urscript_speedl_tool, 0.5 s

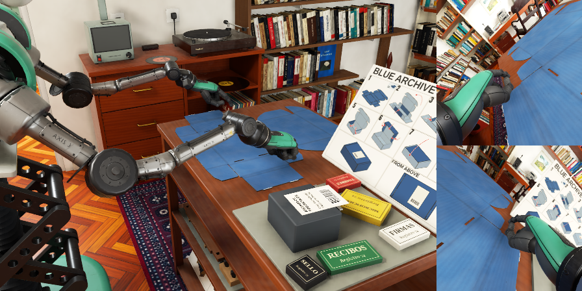R 168 543 934, 21 97 12, 84 -25 48, 0, tips 33 78 94, 29 110 121, 5 40 64, -10 38 59, -22 37 54. L -24 540 1349, 23 97 8, -91 24 -32, 0, tips 33 -78 94, 29 -110 121, 5 -40 64, -10 -38 59, -22 -37 54. Base. Camera 1298, -1 46 89, 100 2 0

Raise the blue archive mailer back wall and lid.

speedl(in_tool([-0.003, -0.009, 0.034, 0.00, 0.00, 0.00]), a=5) # right
rq_move(255) # right
set_thumb([0.000, 0.000, 0.000]) # right
set_index([0.000, 0.000, 0.000]) # right
set_middle([0.000, 0.000, 0.000]) # right
set_ring([0.000, 0.000, 0.000]) # right
set_little([0.000, 0.000, 0.000]) # right
speedl(in_tool([0.005, 0.009, 0.034, 0.00, 0.00, 0.00]), a=5) # left
rq_move(255) # left
set_thumb([0.000, 0.000, 0.000]) # left
set_index([0.000, 0.000, 0.000]) # left
set_middle([0.000, 0.000, 0.000]) # left
set_ring([0.000, 0.000, 0.000]) # left
set_little([0.000, 0.000, 0.000]) # left
set_base([0.000, 0.000, 0.000])
